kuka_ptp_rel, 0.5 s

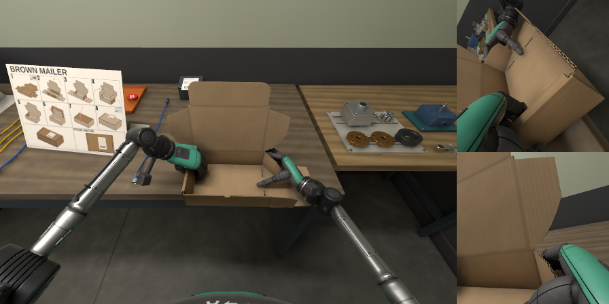R joints 0 23 -13 86 115 -28 -44, 499 -116 24, 28 84 -46, 91 -8 40, 96, tips 31 -11 122, 21 95 126, 4 106 125, -13 107 122, -28 104 102. L joints 25 28 -28 93 61 -73 -70, 482 121 24, 25 4 -97, -2 100 4, 11, tips 15 -35 122, 21 -61 123, 4 -61 122, -13 -65 122, -27 -67 109. Torso joints 355. Base. Head 0 46. Camera 93 1 552, 68 0 -74, 0 -100 0

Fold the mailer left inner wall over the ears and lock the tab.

R: PTP_REL {A1 0.02, A2 0.00, A3 -0.04, A4 0.01, A5 -0.04, A6 0.05, A7 0.03}
R: GRIP(95.6)
R: SET_thumb({thumb_x -0.2, thumb_y -1.2, thumb_z 0.1})
L: PTP_REL {A1 0.02, A2 0.57, A3 -0.01, A4 0.63, A5 -0.67, A6 -0.32, A7 0.61}
L: GRIP(0.0)
L: SET_thumb({thumb_x 0.9, thumb_y -5.8, thumb_z -0.8})
L: SET_index({index_x 0.4, index_y 4.6, index_z -1.3})
L: SET_middle({middle_x 0.7, middle_y 6.6, middle_z -0.1})
L: SET_ring({ring_x 0.0, ring_y 4.5, ring_z 0.1})
L: SET_little({little_x 0.0, little_y 4.8, little_z 0.0})
